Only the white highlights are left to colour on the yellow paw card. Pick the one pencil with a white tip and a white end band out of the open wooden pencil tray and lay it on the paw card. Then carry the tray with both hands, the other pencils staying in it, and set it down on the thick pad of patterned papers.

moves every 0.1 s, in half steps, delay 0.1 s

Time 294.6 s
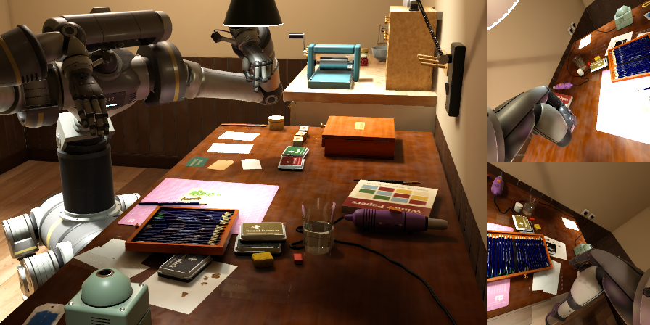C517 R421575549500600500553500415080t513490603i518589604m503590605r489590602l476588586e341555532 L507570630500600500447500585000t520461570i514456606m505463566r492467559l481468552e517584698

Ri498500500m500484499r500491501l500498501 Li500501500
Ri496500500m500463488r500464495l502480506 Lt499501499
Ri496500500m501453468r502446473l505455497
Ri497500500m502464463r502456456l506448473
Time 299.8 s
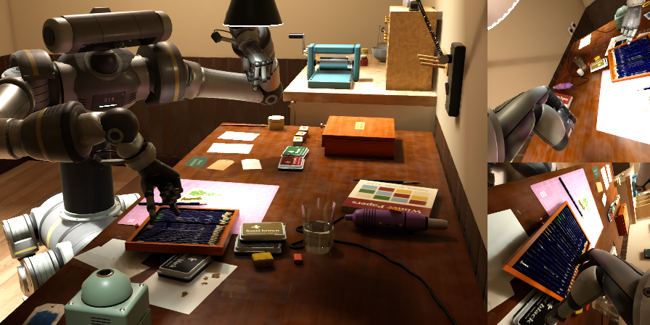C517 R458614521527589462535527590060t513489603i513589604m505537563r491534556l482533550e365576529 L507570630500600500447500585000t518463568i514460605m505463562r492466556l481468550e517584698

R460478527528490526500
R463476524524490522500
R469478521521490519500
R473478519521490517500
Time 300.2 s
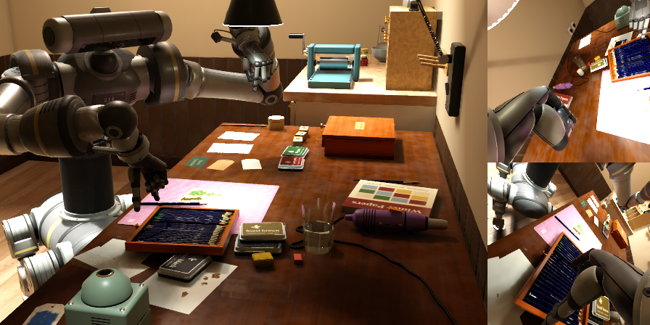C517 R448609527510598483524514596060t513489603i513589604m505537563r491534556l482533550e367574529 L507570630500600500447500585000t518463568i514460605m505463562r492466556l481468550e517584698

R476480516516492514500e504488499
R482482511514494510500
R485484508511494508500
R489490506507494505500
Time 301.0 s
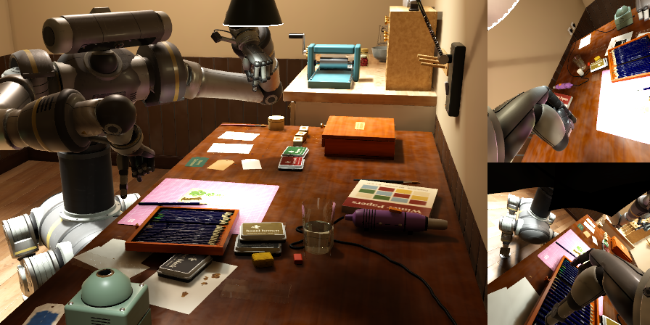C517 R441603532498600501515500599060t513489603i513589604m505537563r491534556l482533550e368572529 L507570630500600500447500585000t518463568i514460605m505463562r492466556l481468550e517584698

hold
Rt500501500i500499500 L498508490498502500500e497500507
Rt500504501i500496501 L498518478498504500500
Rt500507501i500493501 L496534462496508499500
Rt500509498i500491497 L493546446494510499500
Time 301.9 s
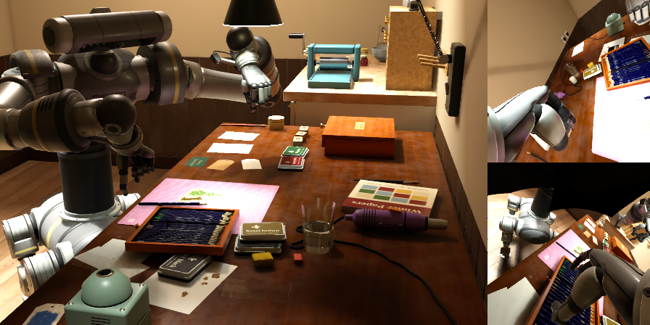C517 R441603532498600501515500599038t513504598i513573597m505537563r491534556l482533550e368572529 L505584613500600495456505590000t518463568i514460605m505463562r492466556l481468550e517585698

Rt501510497i501490498 L493544430492510499500e513504466
Rt501510499i501490500 L491544422492510499500e513550433
Rt501509500i501495500 L492546414492512501500
Ri500495500 L489546409492512501500
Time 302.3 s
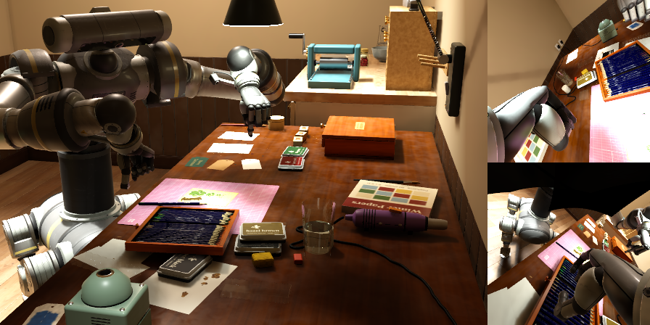C517 R441603532498600501515500599020t514516591i514561592m505537563r491534556l482533550e368572529 L503594597500599489464510593000t518463568i514460605m505463562r492466556l481468550e520587691

Rt499498499i500497499 L489544407492512499500
Rt499493500i500499500 L489542407491512497500
Rt500497500i500499500 L489542409492510499500
Rt501503500 L490536416494508499500
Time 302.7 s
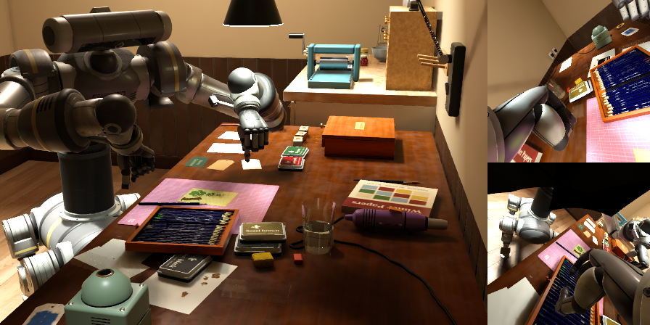C517 R441603532498600501515500599016t513518590i514557591m505537562r491534556l482533550e368572529 L501604576499599484473515595000t518463568i514460605m505463562r492466556l481468550e519602671

L493530430496508499500
R500500500i500499500 L496520452496506499500
Rt500506498i501492497m500500498r500500498l501500499 L497512472
Rt500501500i500499500m501500500r500499500l501500500 L498504488498502500500
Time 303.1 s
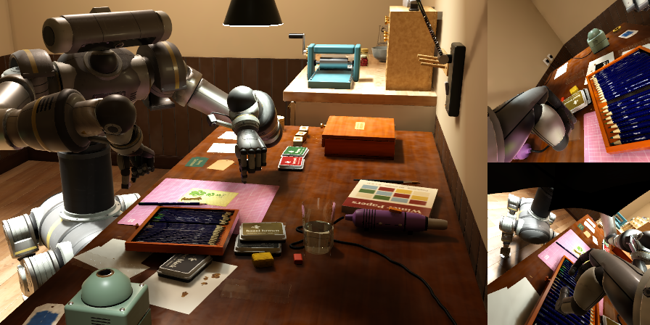C517 R441603532498600501515500599013t514521590i514557592m505537562r491534556l482533550e368572529 L500611561498598481479518596000t518463568i514460605m505463562r492466556l481468550e515609659

Ri500502500m500500501r500500501
Rt500499501i499504501m500500501r500500501
hold
L500500500e507492503
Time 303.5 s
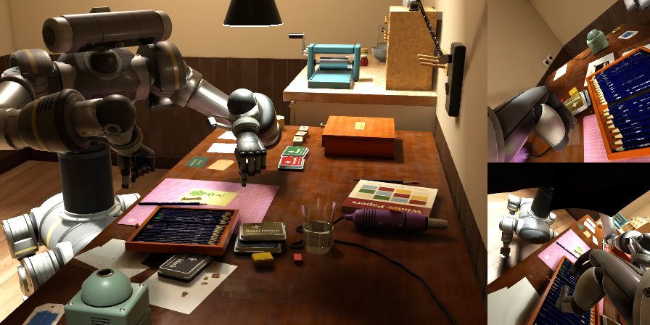C517 R441603532498600501515500599011t514522590i514556591m505537562r492534556l482533550e368572529 L499611559498598480480519596000t518463568i514460605m505463562r492466556l481468550e515609658

Le520468511
Le529446518
Le529438518
Le527440516
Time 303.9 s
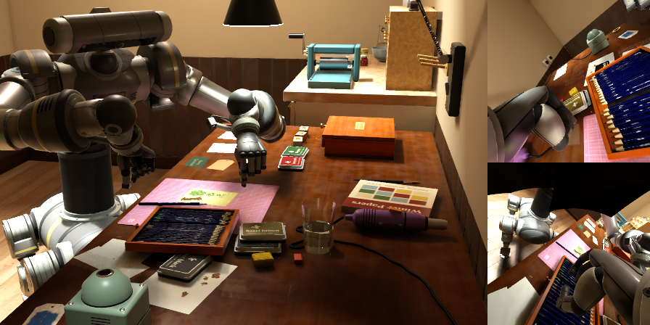C517 R441603532498600501515500599011t514523590i514557591m505537562r492534556l482533550e368572529 L499611559498598480480519596000t518463568i514460605m505463562r492466556l481468550e518603660

Le522444513
Le518446509
L500498500e515446508
Le513448506
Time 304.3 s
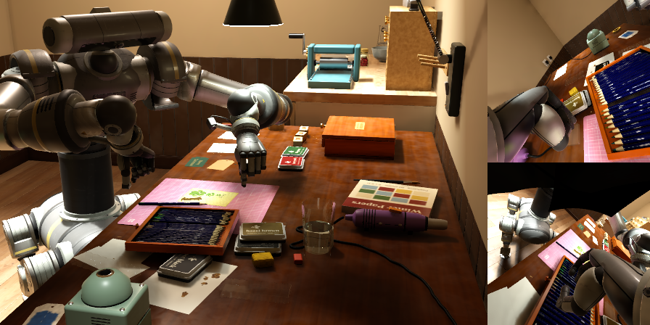C517 R441603532498600501515500599011t514523590i514557591m505537562r492534556l482533550e368572529 L499611559498598480480519596000t518463568i514460605m505463562r492466556l481468550e523590663

Le511452504
Le509454503
Le509454503
Le506454501
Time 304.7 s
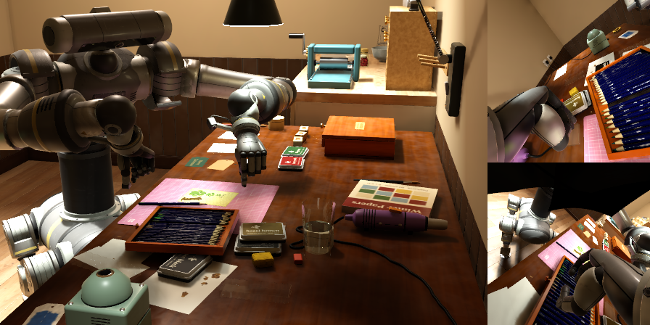C517 R441603532498600501515500599011t514523590i514557591m505537562r492534556l482533550e368572529 L500611559498598480480519596000t518463568i514460605m505463562r492466556l481468550e526579663

Le504456499
Le502456498
Le502456498
hold
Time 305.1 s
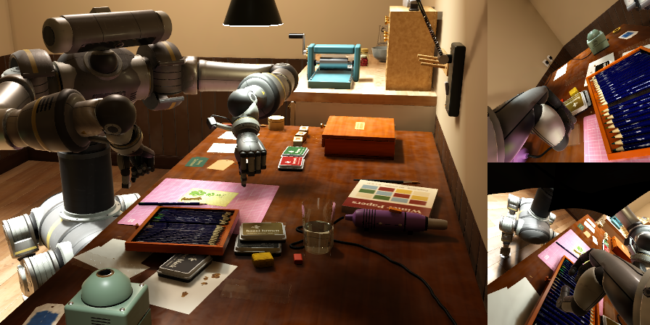C517 R441603532498600501515500599011t514523590i514557591m505537562r492534556l482533550e368572529 L500611559498598480480519596000t518463568i514460605m505463562r492466556l481468550e527569663

Le500488498
hold
hold
hold
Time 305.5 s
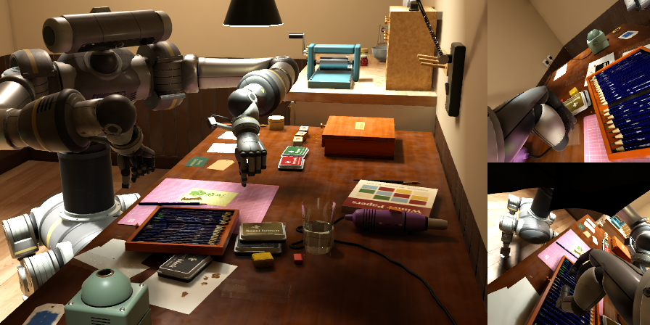C517 R441603532498600501515500599011t514523590i514557591m505537562r492534556l482533550e368572529 L500611559498598480480519596000t518463568i514460605m505463562r492466556l481468550e527565663

L502500500
R500496500e499500496 L500496502e502502502
Re498506490 Le504508501
Re498516486 Le508518499
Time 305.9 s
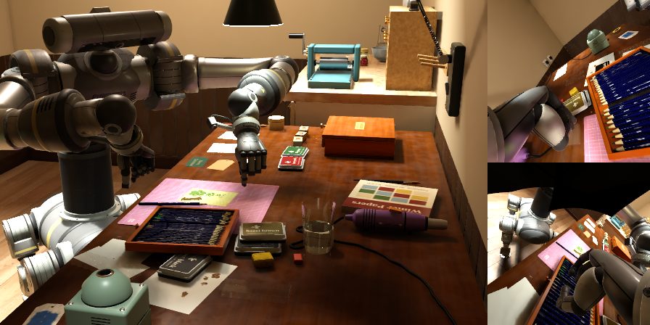C517 R441603532498600501515500599011t514523590i514557591m505537562r492534556l482533550e368572529 L500611559498598480480519596000t518463568i514460605m505463562r492466556l481468550e527565663

Re500520486 Le508522499
R500498500e500518488 L500500498e508520497
R500500500e501514492 Le506516497
hold
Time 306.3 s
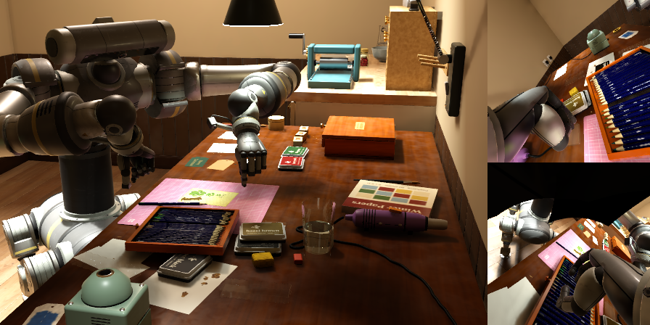C517 R441603532498600501515500599011t514523590i514557591m505537562r492534556l482533550e368576526 L500611559498598480480519596000t518463568i514460605m505463562r492466556l481468550e529570663

R500500500
hold
hold
L500504500
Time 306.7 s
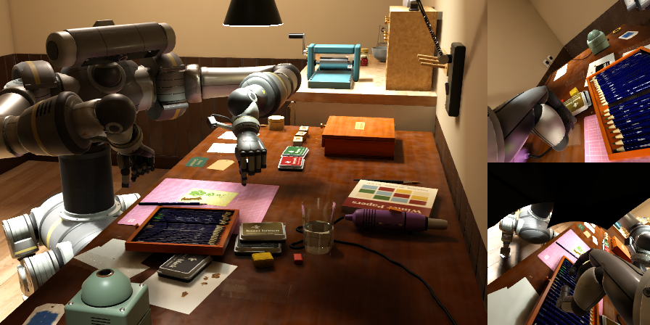C517 R441603532498600500515500599011t514523590i514557591m505537562r492534556l482533550e368576526 L500611559498598480480519596000t518463568i514460605m505463562r492466556l481468550e529571663

L500502500
R504504497 L496502490
R509510492 L492504475
R516518485500498500500 L482510454498500498500
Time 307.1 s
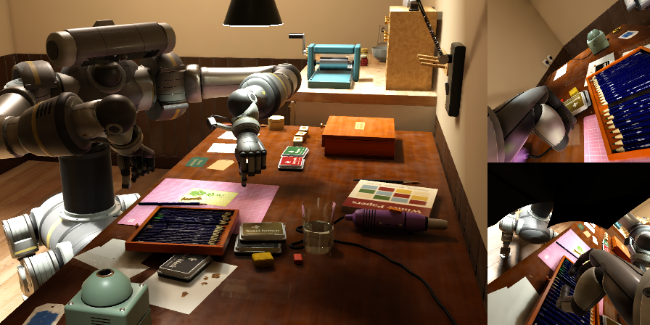C517 R441604532498600501515500599011t514523590i514557591m505537562r492534556l482533550e368577526 L499611558498598480480519596000t518463568i514460605m505463562r492466556l481468550e529571662

R523524480 L475512435
R530530473 L470516418498500498500e490504411
R535534468502498500500 L467518406497502496500e482504402
R535534468 L464518403495502497500e474510401
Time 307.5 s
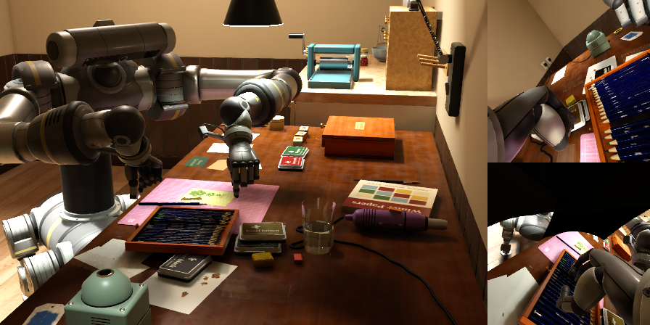C517 R446609528498600501514500599011t514523590i514557591m505537562r492534556l482533550e374579526 L495614545499598479480520596000t518463568i514460605m505463562r492466556l481468550e528572647

R536534470500498498500 L464518404e469512406
R532534473500498498500 L468522414498500498500e466514416
R527534477 L474528425498500498500e466518430
R520526485 L481528446
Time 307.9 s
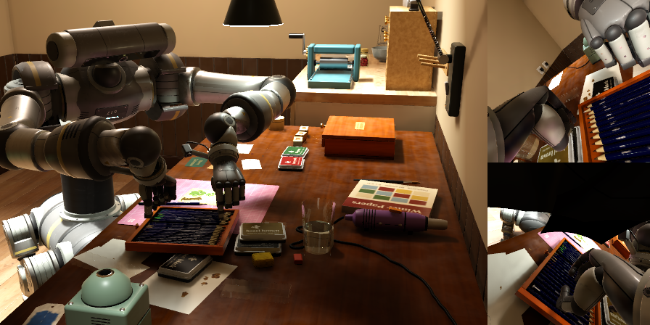C517 R454616521498600502512498599011t514523590i514557591m505537562r492534556l482533550e385581529 L487618524500597477481522596000t518463568i514460605m505463562r492466556l481468550e521574626

R511520490 L487526470498500498500
R505514495 L496522487
R502510498 L499516496
L500508500
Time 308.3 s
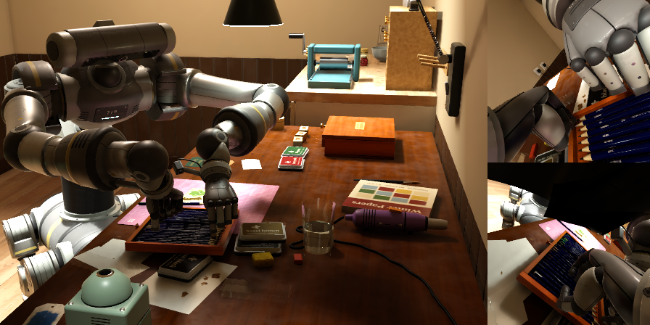C517 R456621518499600502512498599011t514523590i514557591m505537562r492534556l482533550e390582530 L484624516501597476482524595000t518463568i514460605m505463562r492466556l481468550e517578618

R500500500
L500500500
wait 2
L500502500500502500500
L500504500
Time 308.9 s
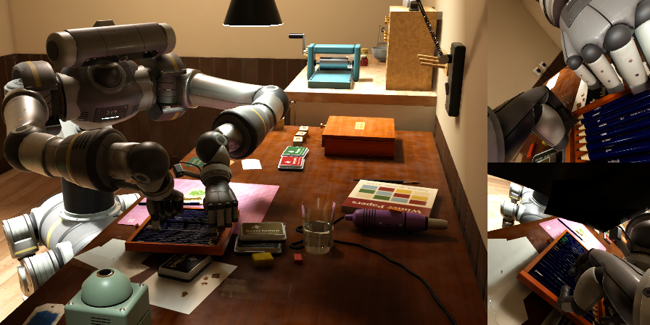C517 R457622518499600502512498599011t514523590i514557591m505537562r492534556l482533550e390582531 L484625515501597476482524595000t518463568i514460605m505463562r492466556l481468550e517579618

L500508500
L500510500
L500510500
L500510500
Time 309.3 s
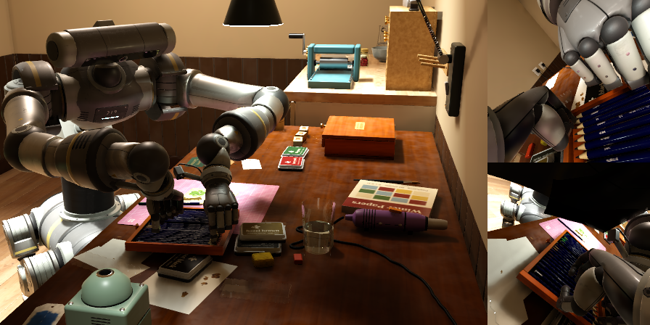C517 R457622518499600502512498599011t514523590i514557591m505537562r492534556l482533550e390582531 L484626515501597476482524595000t518463568i514460605m505463562r492466556l481468550e517580618

L500508500
L500506500
L500506500500502498500
hold
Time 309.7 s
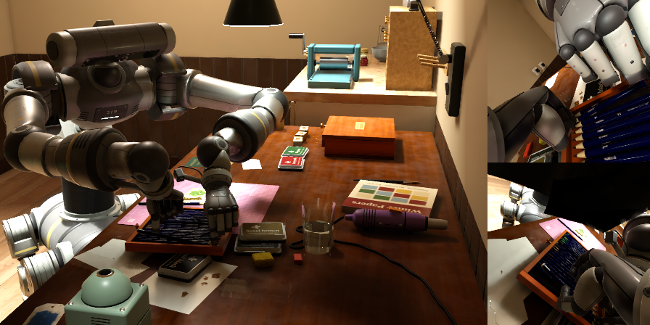C517 R456621518499600502512498599011t514523590i514557591m505537562r492534556l482533550e390582531 L484628515501597476482524595000t518463568i514460605m505463562r492466556l481468550e517580618

L500504500500500500500
hold
hold
hold
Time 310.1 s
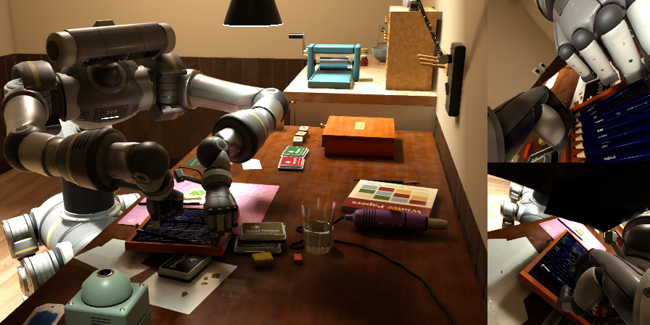C517 R456622518499600502512498599011t514523590i514557591m505537562r492534556l482533550e390582531 L484628515501597475483525595000t518463568i514460605m505463562r492466556l481468550e517581618

hold
R502504500
R502510502502502500500
R503516504502504500500
R500520502500504498500
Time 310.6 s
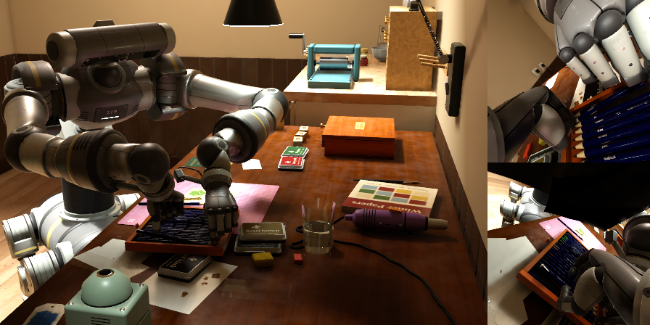C517 R457623519499600502513498599011t514523590i514557591m505537562r492534556l482533550e390583531 L484628515501597475483525595000t518463568i514460605m505463562r492466556l481468550e517581618

R500522502500504498500
R500520500 Li500499500
R502514500
R502510500
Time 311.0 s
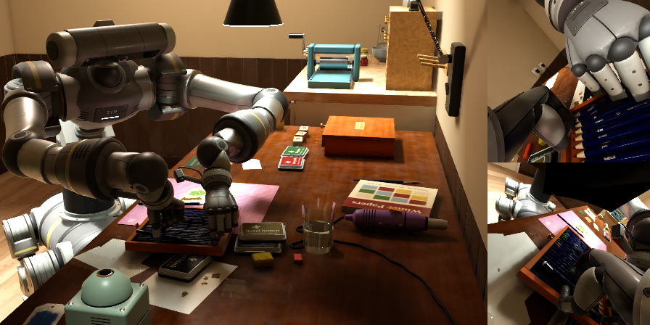C517 R457627519500600503515498599011t514523590i514557591m505537562r492534556l482533550e389585531 L484628515501597475483525595000t518463568i514460604m505463562r492466556l481468550e517581618

hold
Li500501500
hold
hold
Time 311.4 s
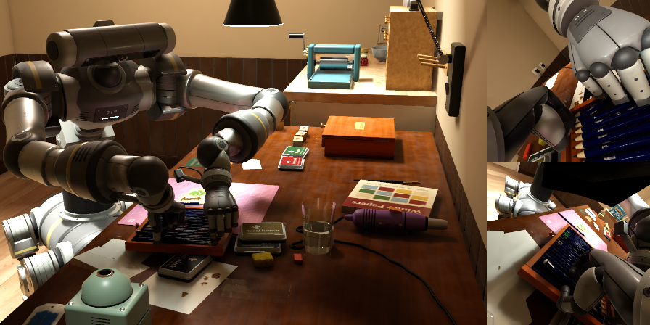C517 R457628519500600502515498599011t514523590i514557591m505537562r492534556l482533550e389586531 L484628515501597475483525595000t518463568i515460604m505463562r492466556l481468550e517581618

Rt500502500i500498500 Li500499500
Rt500505500i500496500
Ri500495500
Ri500495500 Li499498501
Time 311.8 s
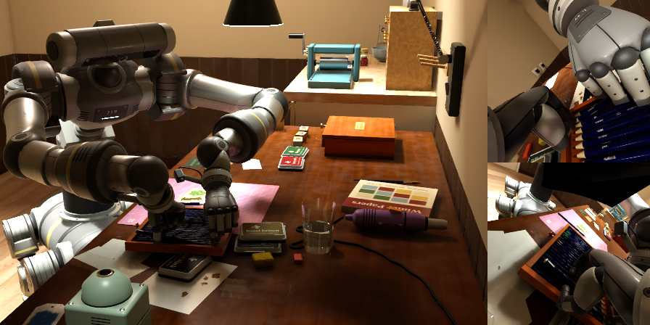C517 R457628519500600502515498599008t514525590i514555591m505536562r492534556l482533550e389586531 L484628515501597475483525595000t518463568i515460604m505463562r492466556l481468550e517581618

Ri500495500 Li499497501
Ri500495500
Rt500501500i500495500 Li500501499
Rt500502500i500495500 Li500499500
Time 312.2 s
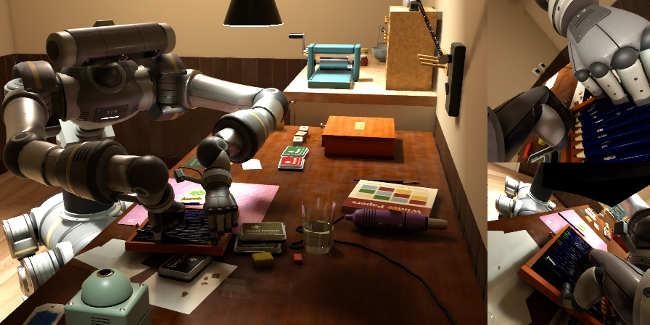C517 R457628519500600502515498599002t514528590i515549592m505536562r492534556l482533550e389586531 L484628515501597475483525595000t518463568i514460605m505463562r492466556l481468550e517581618

Rt500503500i500495500
Rt500500499i500499499 Li500498500
Rt501503498i501497497m500500499r500500498l500500499
Rt501504498m500500497l500500498
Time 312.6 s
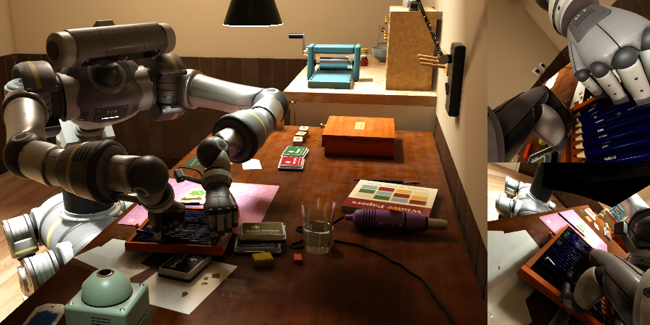C517 R457628519500600502515498599000t514529591i515546593m505536562r492534556l482533550e389586531 L484628515501597475483525595000t518463568i515461604m505463562r492466556l481468550e517581618

Rt501505498i501496498r500500497
Rm500500497l500500498
Rm500500497r500500498l501500498
Rr500500498 Li499497501
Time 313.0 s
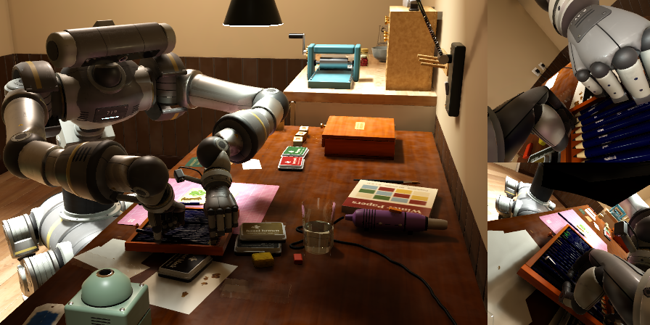C517 R457628519500600502515498599000t515529590i516546591m505536559r492534553l482533548e389586531 L484628515501597475483525595000t518463568i515461604m505463562r492466556l481468550e517581618

Rm500500497r500500498l500500498
L500502500
Rr500501498l500500498 L500500500
Rm500501498l500501499 L500494500i499497501
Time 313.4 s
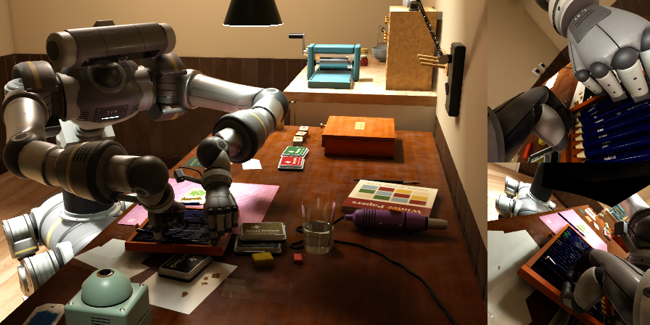C517 R457628519500600502515498599000t515529590i516546591m505537556r492533551l482533546e389586531 L484628515501597475483525595000t518463568i515461604m505463562r492466556l481468550e517581618

R500498500 L502486500
R498494500 L504476501
R498486500r500501499l500501499 L507472507i500501500e507476507
R501478504e497484496 L514472514
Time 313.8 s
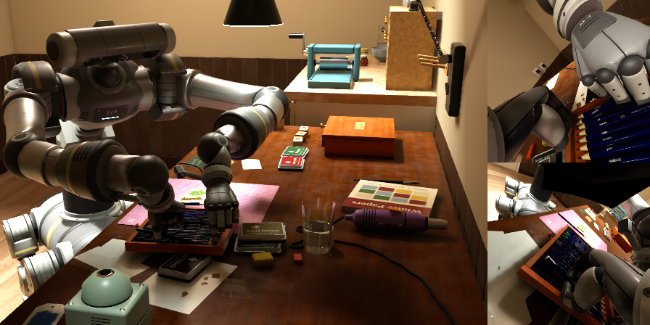C517 R457628519500600502515498599000t515530590i516546591m505538554r492534549l482534545e389586531 L485625515502597476483524595000t518463568i514458605m505463562r492466556l481468550e517579619

R503472518 L524474520504498501500
R504470538500502498500 L531476531509496503500i500501500
R506482562499504496500 L535486541513492504500
R511492583499506496500 L540492546517490505500
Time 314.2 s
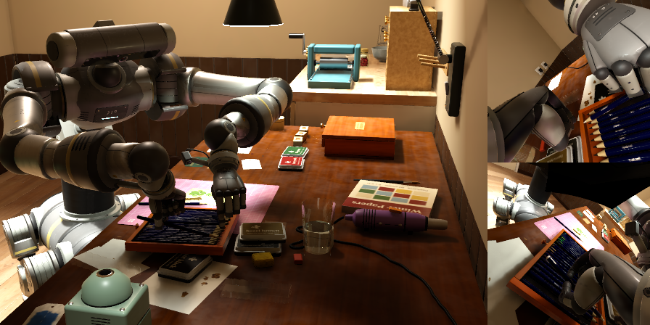C517 R457622523500600502516498599000t515530590i516546591m505538554r492535549l482535544e386583530 L489619520501598478481521596000t518463568i514459605m505463562r492466556l481468550e520574623

R514496597499506494500 L541496552519490507500
R513500603499506494500e477512496 L541498554521488507500
R513506605499508494500e486510498 L534500549519490507500e511482531
R513508605501508494500e494512501 L525502543515492506500
